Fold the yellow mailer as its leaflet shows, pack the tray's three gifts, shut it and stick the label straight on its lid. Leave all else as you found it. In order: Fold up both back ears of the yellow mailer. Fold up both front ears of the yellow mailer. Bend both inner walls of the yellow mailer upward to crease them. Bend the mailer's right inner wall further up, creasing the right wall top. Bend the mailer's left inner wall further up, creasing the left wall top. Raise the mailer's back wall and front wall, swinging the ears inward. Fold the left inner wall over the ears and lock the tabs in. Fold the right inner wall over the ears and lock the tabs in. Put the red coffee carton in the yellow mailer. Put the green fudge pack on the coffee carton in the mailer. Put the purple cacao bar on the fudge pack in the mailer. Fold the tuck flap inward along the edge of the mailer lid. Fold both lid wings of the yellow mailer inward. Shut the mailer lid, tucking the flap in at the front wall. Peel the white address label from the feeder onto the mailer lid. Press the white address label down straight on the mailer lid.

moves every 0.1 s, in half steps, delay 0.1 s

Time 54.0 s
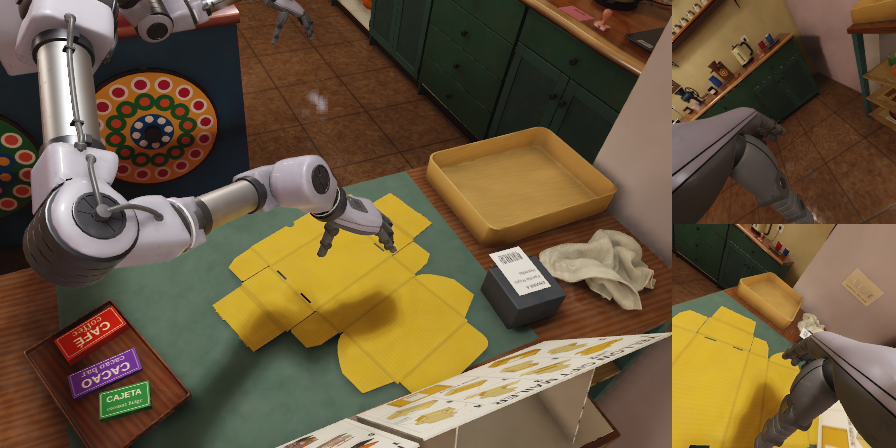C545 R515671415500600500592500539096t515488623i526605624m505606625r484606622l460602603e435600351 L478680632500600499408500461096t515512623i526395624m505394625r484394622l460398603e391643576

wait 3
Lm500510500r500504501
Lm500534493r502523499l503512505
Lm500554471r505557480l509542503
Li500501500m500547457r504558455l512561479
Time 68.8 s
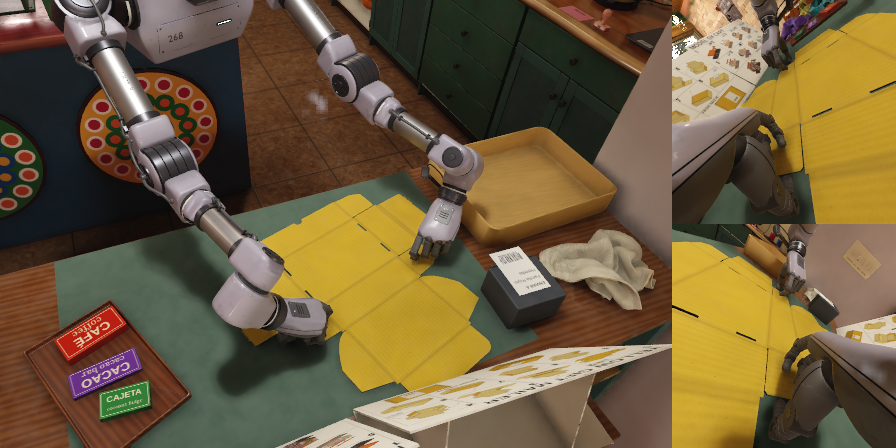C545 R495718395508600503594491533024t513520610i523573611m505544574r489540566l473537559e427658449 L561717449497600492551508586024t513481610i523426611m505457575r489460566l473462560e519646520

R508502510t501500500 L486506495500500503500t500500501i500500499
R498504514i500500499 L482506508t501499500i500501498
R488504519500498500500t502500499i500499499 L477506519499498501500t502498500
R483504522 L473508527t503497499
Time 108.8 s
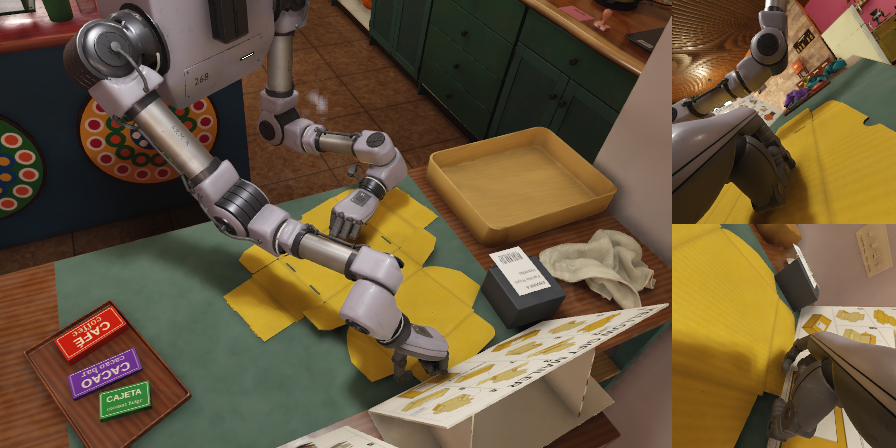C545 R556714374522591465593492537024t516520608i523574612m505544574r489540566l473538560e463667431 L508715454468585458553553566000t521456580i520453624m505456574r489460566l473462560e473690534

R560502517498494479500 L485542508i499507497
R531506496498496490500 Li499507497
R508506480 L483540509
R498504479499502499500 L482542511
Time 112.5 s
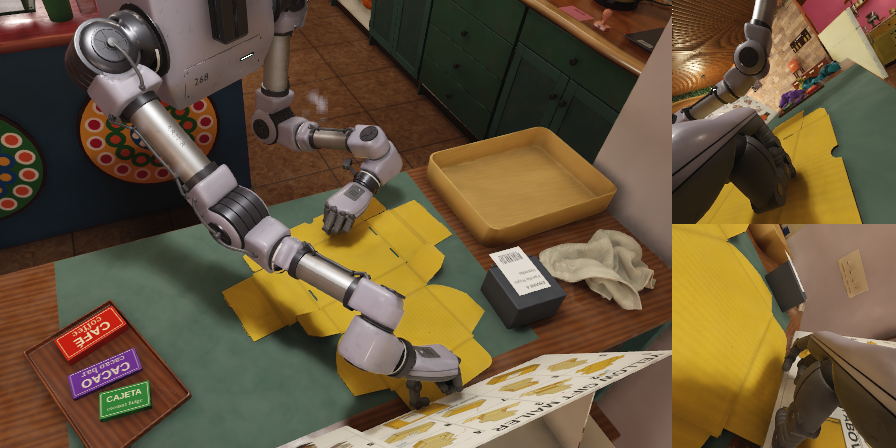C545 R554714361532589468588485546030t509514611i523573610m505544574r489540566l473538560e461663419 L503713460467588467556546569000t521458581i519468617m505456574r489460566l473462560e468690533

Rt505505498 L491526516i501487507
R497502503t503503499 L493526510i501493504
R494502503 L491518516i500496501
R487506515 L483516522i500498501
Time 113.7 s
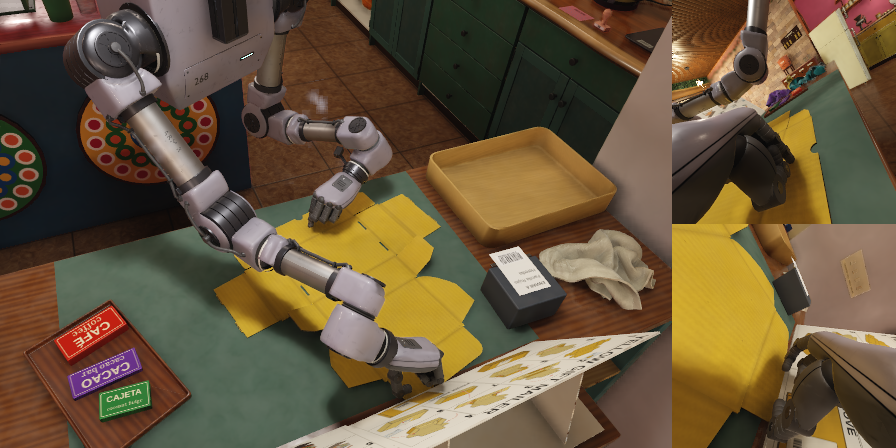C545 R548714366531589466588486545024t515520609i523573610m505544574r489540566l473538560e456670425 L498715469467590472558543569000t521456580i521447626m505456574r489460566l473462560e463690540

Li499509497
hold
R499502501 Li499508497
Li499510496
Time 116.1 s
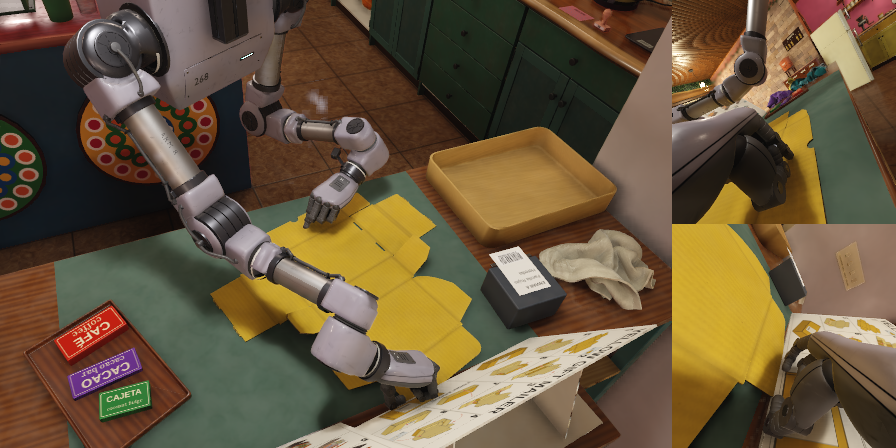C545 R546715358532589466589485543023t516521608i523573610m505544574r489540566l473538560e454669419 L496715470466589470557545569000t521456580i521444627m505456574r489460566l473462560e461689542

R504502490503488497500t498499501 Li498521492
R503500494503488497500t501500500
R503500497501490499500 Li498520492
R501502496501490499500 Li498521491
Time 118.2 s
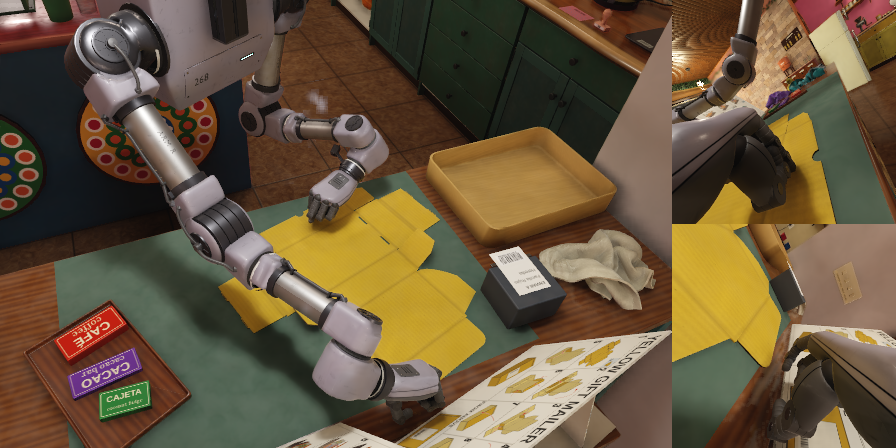C545 R545713358537589474583481553024t515520608i523573610m505544574r489540566l473538560e454666414 L496713470467590471557544569000t521457581i519465619m505456574r489460566l473462560e461690541

R487464547517494520500 L558452490502496491500i500501499
R498458544519494523500 L577460489505494488500i500495503
R498462544519494523500 L573468494508492488500i501493504
R494480530513496515500 L542482498i501493503
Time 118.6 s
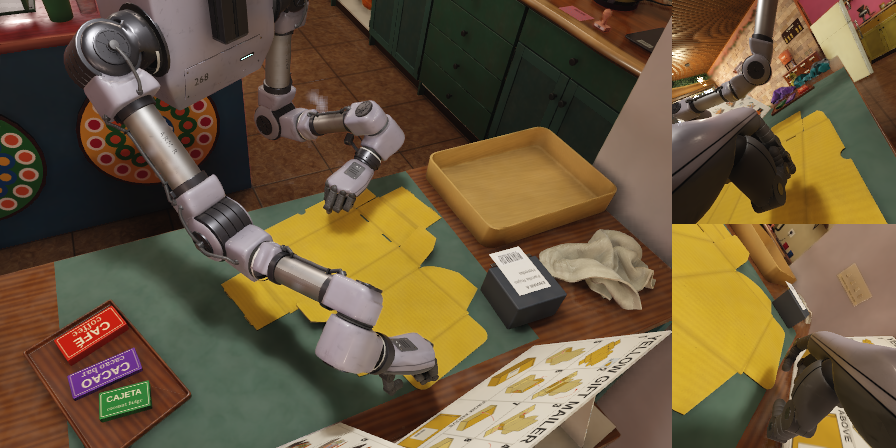C545 R542705368524596487583487554024t515519608i523573610m505544574r489540566l473538560e457665416 L509704469474593474558537573000t521457581i520459622m505456574r489460566l473462560e474691540

Li500494502
Li500498501
R500502500 L499502501i500496502
Li500498501
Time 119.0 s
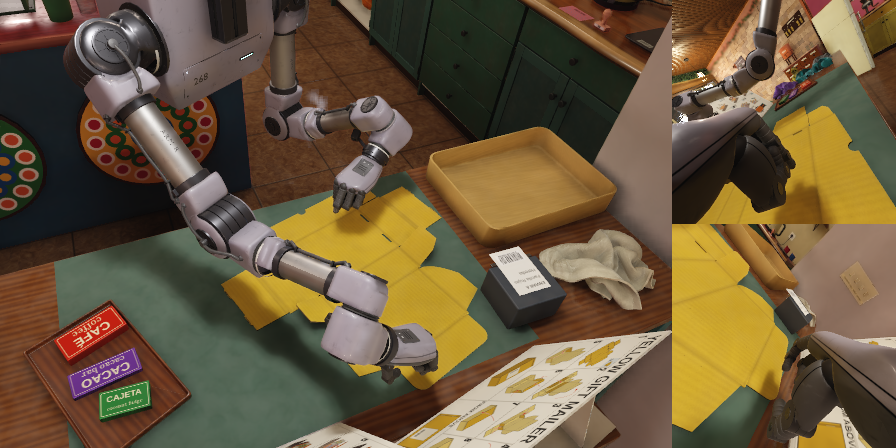C545 R542704370522597489583488554024t515520608i523573610m505544574r489540566l473538560e457664416 L511703469475593474557536574000t521456580i520454624m505456574r489460566l473462560e477691540

hold
Li500499500
R500500497
R501500496 L500504500
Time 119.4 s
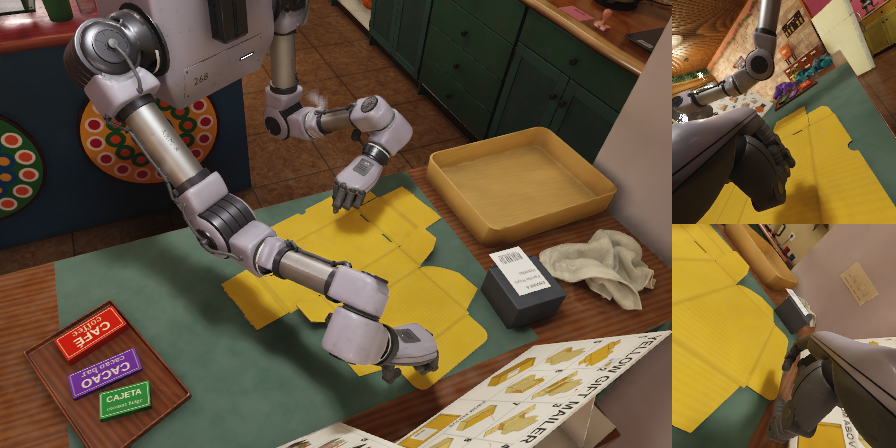C545 R542704370522597489583488554024t515520608i523573610m505544574r489540566l473538560e458664416 L511703469475593474557536574000t521456580i520453624m505456574r489460566l473462560e477691541

hold
hold
hold
Lt500500501
Lt499501515i501487504
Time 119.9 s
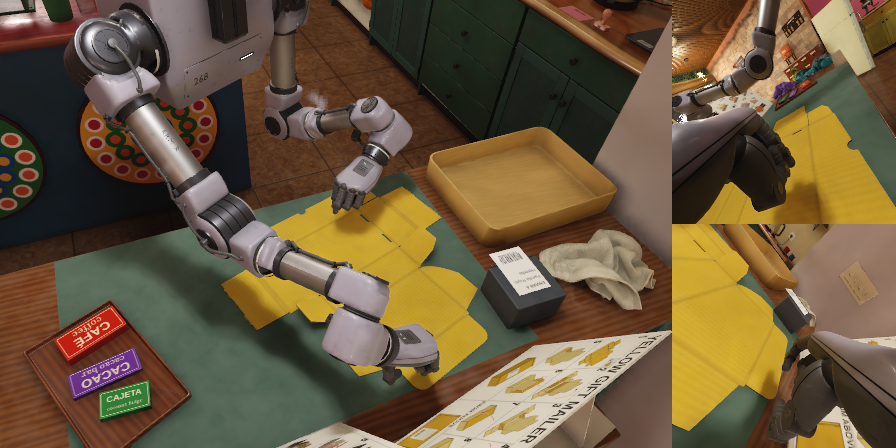C545 R542704369522597489583488554024t515520608i523573610m505544574r489540566l473538560e458664416 L511704469475593474557536574000t521456581i520453624m505456574r489460566l473462560e477691541

Lt497517536i503465505
Lt495545540i505452501
Lt496549525i504459496
Lt497538506
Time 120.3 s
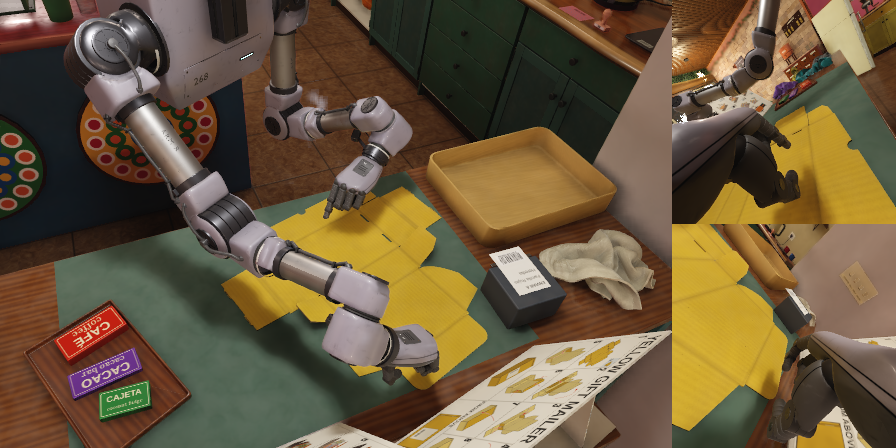C545 R542704369522597489583488554024t515520608i523573610m505544574r489540566l473538560e458664416 L511704469475593474557536574048t516494625i525405628m505456574r489460566l473462560e477691541

hold
Lt499507499
hold
Li500499500
R499500501503500503500 L525496490503496497500t500496501i499503500
R494500503506502505500 L567490474507490495500t500493501i499507500
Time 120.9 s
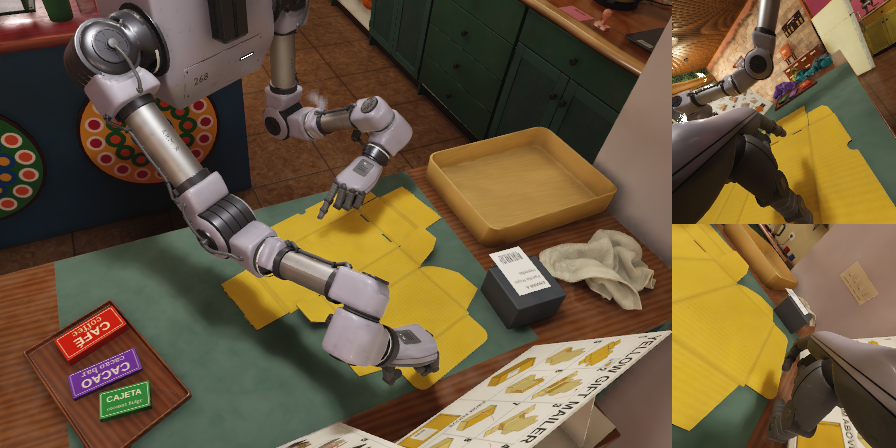C545 R542704369522597489583488554024t515520608i523573610m505544574r489540566l473538560e458664416 L511704469475593474557536574070t515512623i526397625m505456574r489460566l473462560e478691540

R493498502507502507500 L600486464510486492500t500491501i499509500
R494498503506500505500 L609484461511484491500t500490500i499509499
R490500505507500507500 L604486463511484491500t500490497i499510495
R489500506507500507500 L603486461510484492500t500489492i499510491
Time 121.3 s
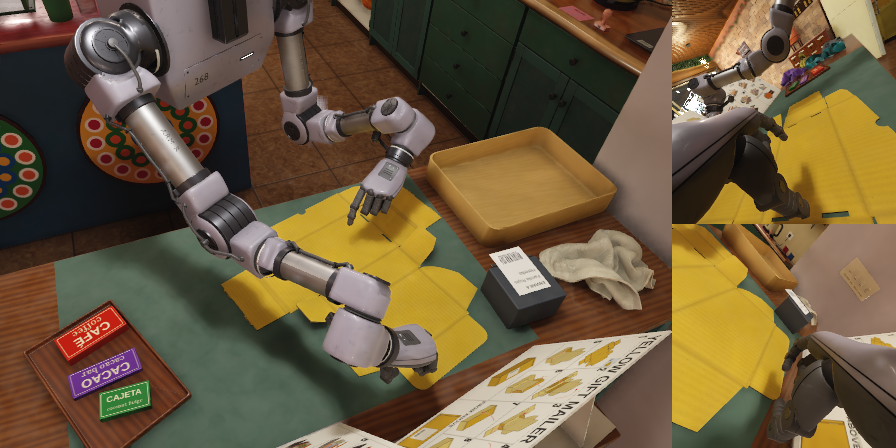C545 R540705370516599494584489553024t515520608i523573610m505544574r489540566l473538560e458663415 L534701461483596479550527582048t515497624i524412624m505456574r489460566l473462560e495689532

R492498503507500507500 L604486460510484492500t500490488i499509487
R493498505507500507500 L606486461511484491500t500490487i499509489
R490500505507500507500 L604486460511484491500t500491492i500504494
R490502505507500507500 L606486461509484490500t500496496i499504498
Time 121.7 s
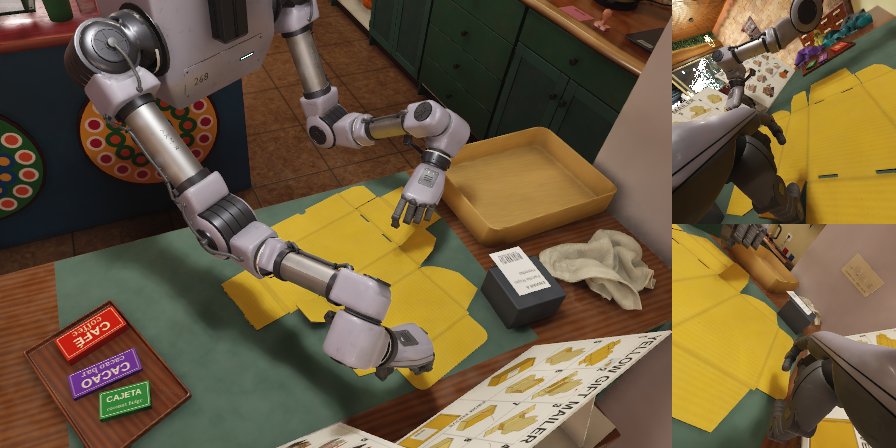C545 R538704371512599499585490553024t515520608i523573610m505544574r489540566l473538560e458662414 L553698454489598484543519588030t515485610i524424610m505456574r489460566l473462560e511682521

R490500505507502507500 L606486461509484490500t500497499
R492500503507502507500 L603486461511484491500t501496499
R492500503506500505500 L576490470510488492500t501492498i500506498m500500497r500500498l500500498
L536496484t500499500i500502500m500500499r500501500l500500499
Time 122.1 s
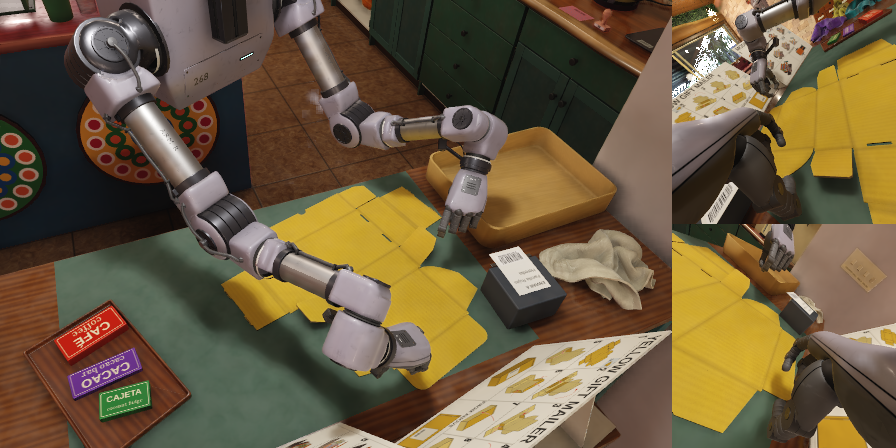C545 R536704372508600504585492551024t515520608i523573610m505544574r489540566l473538560e458662413 L575695446495599491533510594023t516479608i523426609m505456574r489460566l473462560e524672511

Lt500502501i500499501m500500501r500500501l500500501
Ll500500501
L499500501t500502500
B496502497
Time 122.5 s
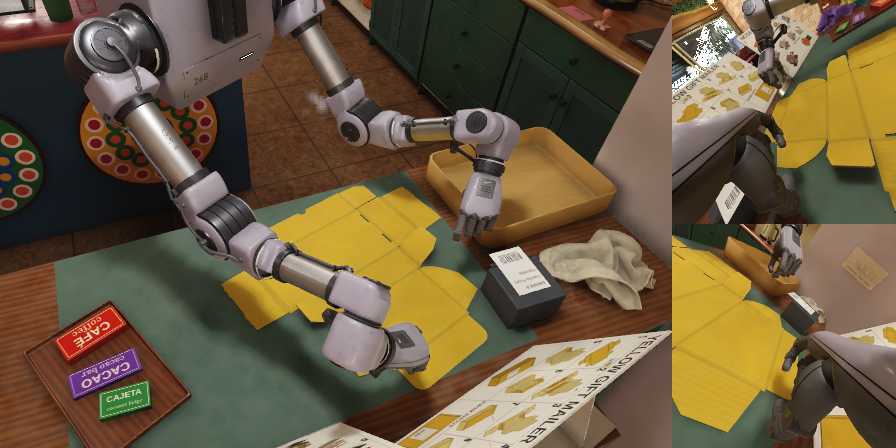C545 R536704373507600505585492552024t515520608i523573610m505544574r489540566l473538560e458662413 L578695445497600492532509594023t516480609i523427610m505456574r489460566l473462560e524671510

B487508490
B474516480
B462523470
B453529463
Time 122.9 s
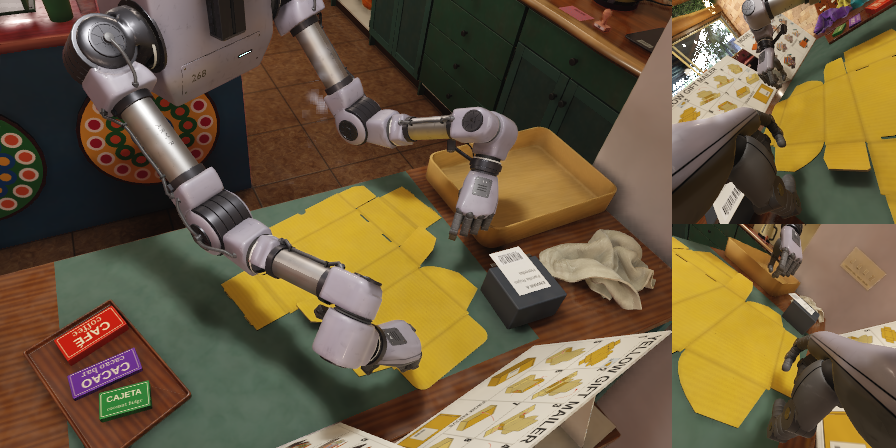C545 R526704377507600504588492547024t515520608i523573610m505544574r489540566l473538560e450661422 L571695448497600492537509592023t516480608i523427610m505456574r489460566l473462560e521671516

B448532459
B448533458
B451531461
L501500499 B459526467
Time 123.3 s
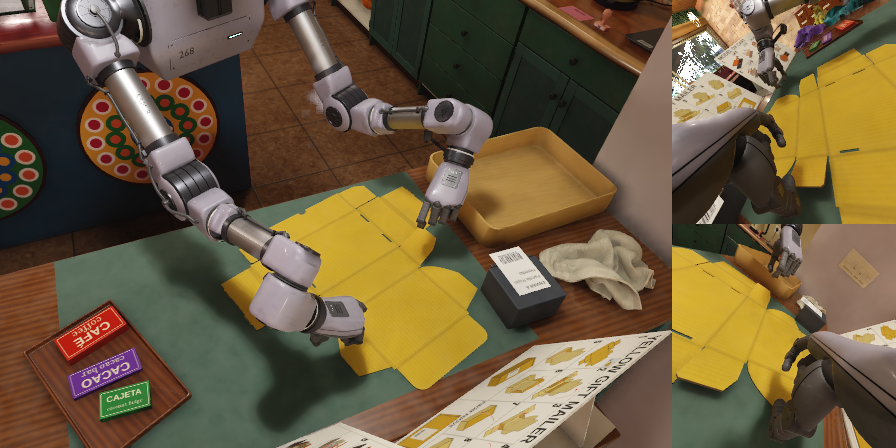C545 R504704390508600504592492538024t515520608i523573610m505544574r489540566l473538560e433662445 L557695456496600493547508588023t516480608i523427610m505456574r489460566l473462560e514671530

B468520475
B480512484
hold
hold
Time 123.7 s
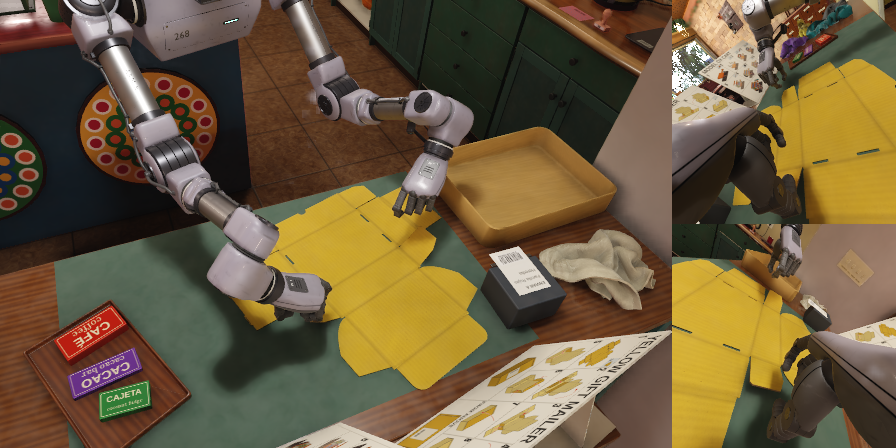C545 R492705400508600503595492532024t515520608i523573610m505544574r489540566l473538560e426662456 L549695462495600493552508585023t516480608i523427610m505456574r489460566l473462560e511671536

R503498494
hold
hold
hold
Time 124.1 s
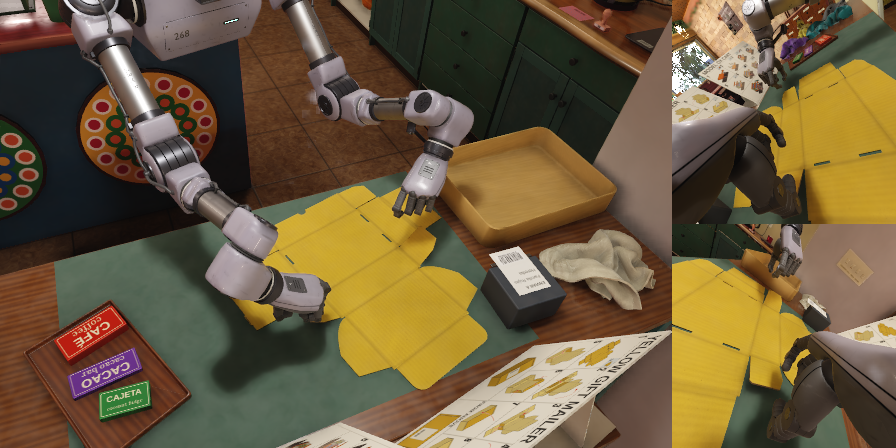C545 R493704399508600503594492532024t515520608i523573610m505544574r489540566l473538560e426661455 L550695461495600493552509585023t516480608i523427610m505456574r489460566l473462560e511671536

hold
hold
hold
R506508517502502491500 L536522487494500503500
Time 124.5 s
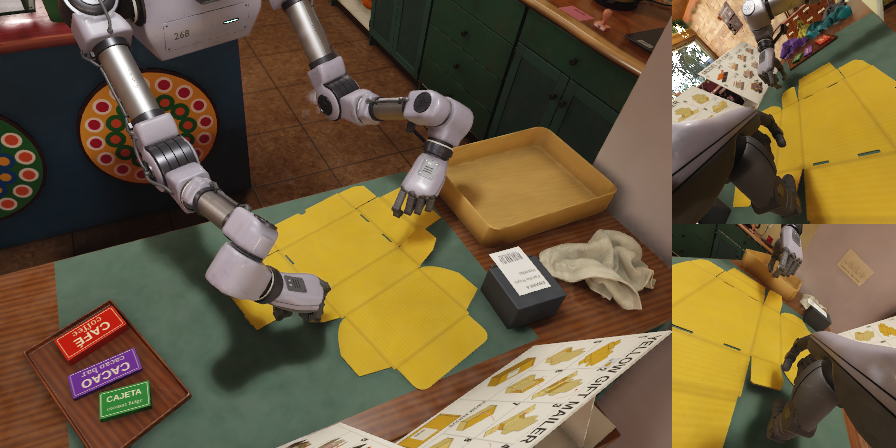C545 R493704399508600503594492532024t515520608i523573610m505544574r489540566l473538560e426661455 L550695461495600493552509585023t516480608i523427610m505456574r489460566l473462560e511671536

R513516528505502486500 L570544474490502505500
R514530526504502487500 L571546475490502505500
R509538511502500491500 L549540482492500503500
R503544503503500494500 L518550486492500503500
